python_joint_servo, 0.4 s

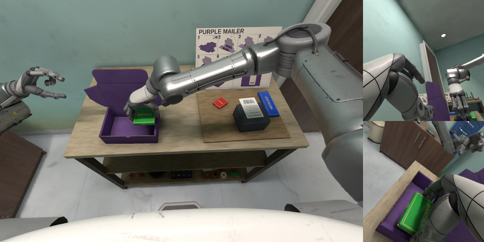R joints 80 30 -90 111 69 -38 14, 503 129 950, -1 -1 -100, 2 100 -1, 80, tips 11 3 134, 25 98 135, 7 99 136, -11 99 131. L joints 32 62 -50 52 4 99 86, 564 414 1062, -12 -93 -34, -32 36 -88, 34, tips 13 -16 134, 16 -85 136, 6 -47 81, -11 -43 72. Torso joints 787. Base. Head -3 56. Camera 127 -1 1473, 55 -3 -83, -5 -100 0
right.servo_j([1.394, 0.532, -1.578, 1.941, 1.199, -0.664, 0.251])
right.gripper.move(0.080)
right.move_thumb(0.011, 0.003, 0.134)
right.move_index(0.025, 0.098, 0.135)
right.move_middle(0.007, 0.099, 0.136)
right.move_ring(-0.011, 0.099, 0.131)
left.servo_j([0.557, 1.076, -0.872, 0.908, 0.071, 1.727, 1.493])
left.gripper.move(0.034)
left.move_thumb(0.013, -0.016, 0.134)
left.move_index(0.016, -0.085, 0.136)
left.move_middle(0.006, -0.047, 0.081)
left.move_ring(-0.011, -0.043, 0.072)
torso.move(0.787)
base.move(0.000, 0.000, 0.000)
head.move(-0.050, 0.982)

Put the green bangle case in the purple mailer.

right.servo_j([1.450, 0.301, -1.565, 1.698, 1.249, -0.661, 0.256])
right.gripper.move(0.065)
right.move_thumb(0.009, 0.029, 0.133)
right.move_index(0.024, 0.080, 0.135)
right.move_middle(0.007, 0.096, 0.136)
right.move_ring(-0.011, 0.093, 0.131)
left.servo_j([0.556, 1.083, -0.867, 0.923, 0.073, 1.719, 1.497])
torso.move(0.783)
head.move(-0.052, 0.980)
